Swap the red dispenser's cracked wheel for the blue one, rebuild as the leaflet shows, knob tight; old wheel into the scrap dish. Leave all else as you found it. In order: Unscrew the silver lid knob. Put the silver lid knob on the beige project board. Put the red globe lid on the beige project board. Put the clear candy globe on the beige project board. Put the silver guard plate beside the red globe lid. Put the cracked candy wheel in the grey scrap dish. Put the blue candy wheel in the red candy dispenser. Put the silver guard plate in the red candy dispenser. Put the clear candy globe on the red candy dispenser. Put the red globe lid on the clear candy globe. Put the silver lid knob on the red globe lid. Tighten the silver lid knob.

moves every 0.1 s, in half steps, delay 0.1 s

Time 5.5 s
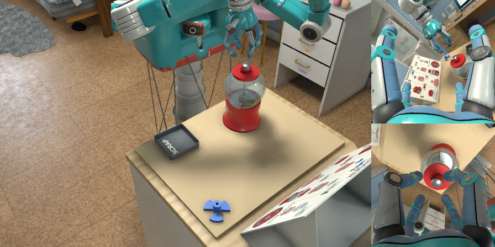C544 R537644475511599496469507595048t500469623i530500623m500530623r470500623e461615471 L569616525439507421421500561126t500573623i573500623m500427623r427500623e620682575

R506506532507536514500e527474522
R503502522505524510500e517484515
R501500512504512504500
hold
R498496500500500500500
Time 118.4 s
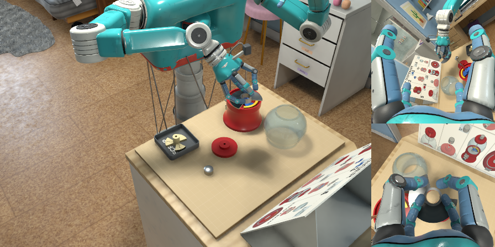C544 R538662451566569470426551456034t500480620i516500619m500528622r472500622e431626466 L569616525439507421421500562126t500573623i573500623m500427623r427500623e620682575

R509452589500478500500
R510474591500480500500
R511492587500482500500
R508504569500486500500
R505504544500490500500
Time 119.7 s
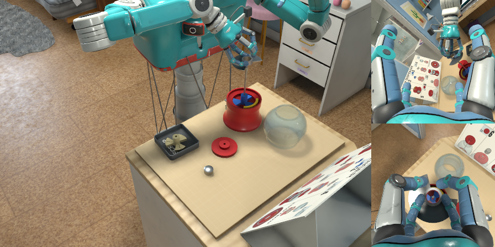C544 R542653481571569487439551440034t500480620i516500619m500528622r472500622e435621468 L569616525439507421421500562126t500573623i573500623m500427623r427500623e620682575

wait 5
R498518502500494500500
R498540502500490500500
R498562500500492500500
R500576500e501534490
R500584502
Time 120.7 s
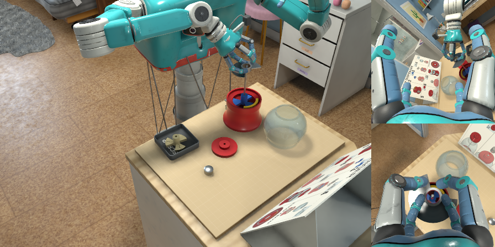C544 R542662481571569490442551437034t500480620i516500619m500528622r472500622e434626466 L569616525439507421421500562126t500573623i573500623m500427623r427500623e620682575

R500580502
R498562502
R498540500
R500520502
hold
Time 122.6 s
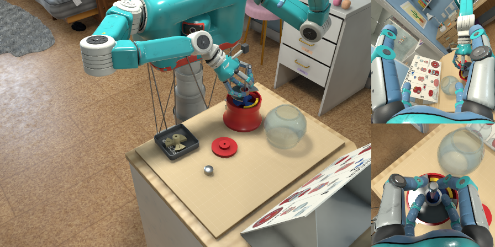C544 R542682481572569490442551436034t500480620i516500619m500528622r472500622e435637464 L569616525439507421421500562126t500573623i573500623m500427623r427500623e620682575

R500514502
R498514502
R498514502
R500514500
R500512500
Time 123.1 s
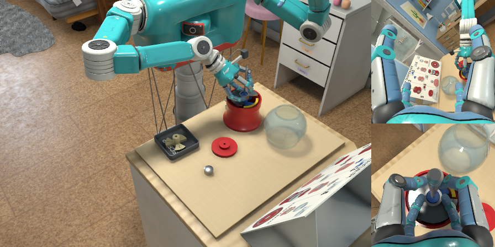C544 R542687482572569490442551436034t500480620i516500619m500528622r472500622e436640463 L569616525439507421421500562126t500573623i573500623m500427623r427500623e620682575

R498506502
R498500502
hold
hold
hold
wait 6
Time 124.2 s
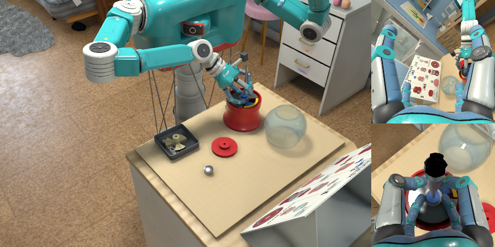C544 R542689481572569490442551437034t500480620i516500619m500528622r472500622e436642463 L569616525439507421421500562126t500573623i573500623m500427623r427500623e620682575

hold
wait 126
Rt500499500i502500500m500489496r512500496
R500494502t500494502i508500503m500496499r505500499
R500492502t500488503i516500504m500504500r496500500e504486502
R498490502t500486503i518500504m500508501r492500501e502486502
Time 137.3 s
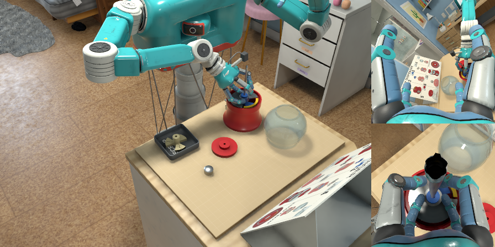C544 R542688482572569490442551437038t500477621i519500620m500528622r472500623e436642463 L569616525439507421421500562126t500573623i573500623m500427623r427500623e620682575

R498490500m500508501r492500501e496496500
R498488500500498500500
R500478502m500502500r498500500
R500462502
R500444502
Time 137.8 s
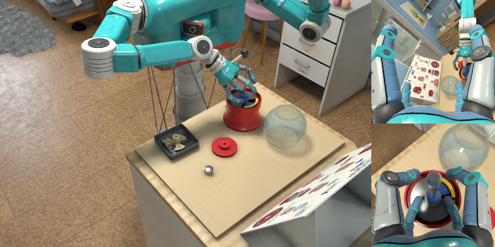C544 R542685481572569491443551436058t500464623i535500623m500536623r464500623e436639463 L569616525439507421421500562126t500573623i573500623m500427623r427500623e620682575

R498436502
R498444502
R500458502
R500478502
hold
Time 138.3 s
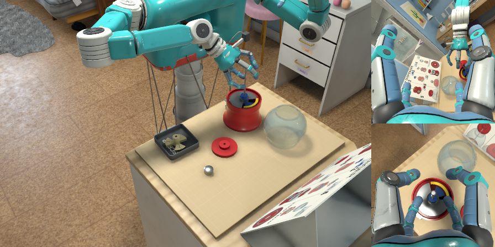C544 R542671481572569491443551436058t500464623i535500623m500536623r464500623e435631465 L569616525439507421421500562126t500573623i573500623m500427623r427500623e620682575

hold
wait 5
R492480503500496500500t500491500i509500500m500508500r492500500
R482458501500492500500t500483500i517500500m500517500r483500500
R475438490500484502500t500476500i525500500m500524500r476500500
R471432476500474502500t500474500i528500500m500528500r472500500
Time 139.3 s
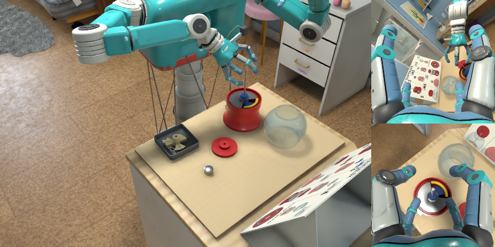C544 R540666481572570494445551434079t500453623i545500624m500545624r455500624e432628465 L569616525439507421421500562126t500573623i573500623m500427623r427500623e620682575

R483454449498470502500t500478499i524500499m500524499r476500499
R497488424498470502500t500487499m500515499r485500499
R511520415500472502500
R519540415500476502500t500498500
R523550417498478502500
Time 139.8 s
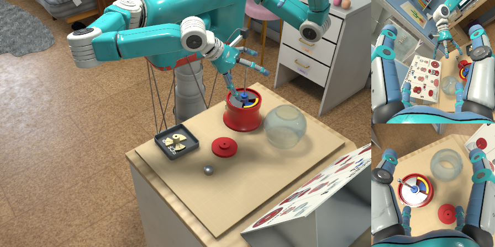C544 R538662464570571513464550422126t500428623i573500623m500573623r427500623e429631465 L569616525439507421421500561126t500573623i573500623m500427623r427500623e620682575

R527554424498478502500
R536560438498476502500
R545568455498474502500
R551568481498476502500
R552562505498480502500
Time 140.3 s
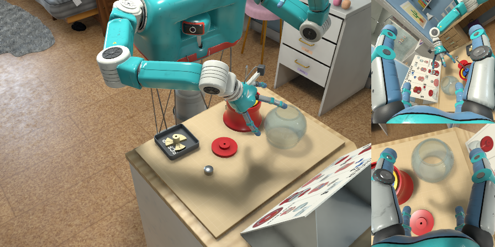C544 R548679448564571529482550415126t500427623i573500623m500573623r427500623e446646462 L569616525439507421421500561126t500573623i573500623m500427623r427500623e620682575

R541546517498486500500
R525528516498490500500
R511512509
hold
hold
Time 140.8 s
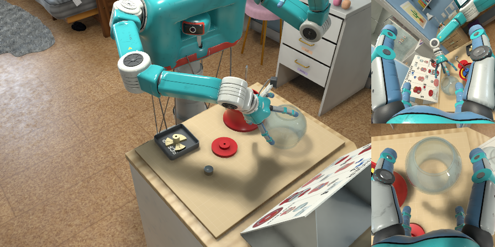C544 R556689451560572535491549413126t500427623i573500623m500573623r427500623e459652464 L569616525439507421421500561126t500573623i573500623m500427623r427500623e620682575

R498496502
Rt500494497i505500498m500506497r494500497
hold
Ri505500498
hold
hold
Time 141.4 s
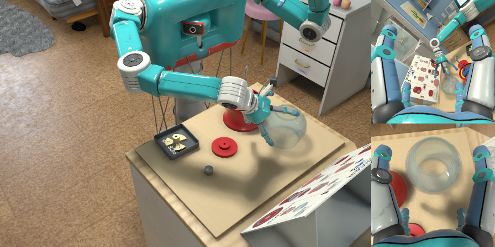C544 R556689451560572534491549413126t500421620i578500621m500578620r422500620e459652464 L569616525439507421421500562126t500573623i573500623m500427623r427500623e620682575

hold
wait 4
R512508507
R523522513
R531530518
R533532520
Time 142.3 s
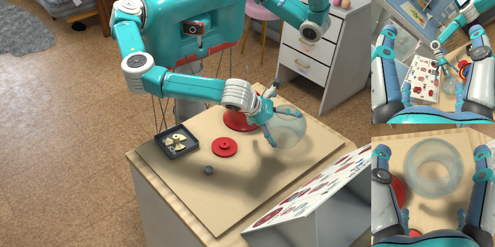C544 R560692452560572535491549413126t500421620i578500621m500579620r421500620e461653465 L569616525439507421421500562126t500573623i573500623m500427623r427500623e620682575

R531530518
R525526516
R521522513
R517518511
R510510507
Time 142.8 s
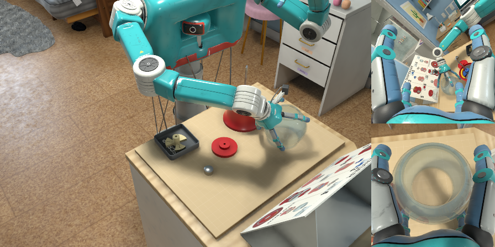C544 R567700456560572535491549413126t500421620i578500621m500579620r421500620e468658467 L569616525439507421421500562126t500573623i573500623m500427623r427500623e620682575

R502502504
hold
hold
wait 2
Rt500515503i486500502m500485503r515500503
Rt500519503i482500502m500482503r518500503
